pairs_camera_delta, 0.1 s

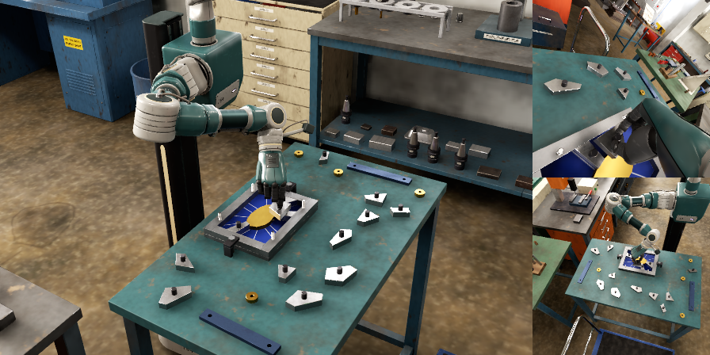R 33 66 1591, 4 85 53, 4 53 -85, 2, tips 15 33 124, 17 56 126, 6 45 63, -10 43 56, -22 42 51. Base. Camera 993, -3 -85 -53

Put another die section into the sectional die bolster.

position x=-2 y=+10 z=+7 rotation rx=+0.3 ry=-0.2 rz=+0.5 grip=-2 thumb thumb_x=+1 thumb_y=+12 thumb_z=-4 index index_x=+2 index_y=-12 index_z=-5 middle middle_x=+0 middle_y=+0 middle_z=+0 ring ring_x=+0 ring_y=-1 ring_z=+1 little little_x=+0 little_y=+0 little_z=+0 | base forward=+0 left=+0 turn_left=+0.0
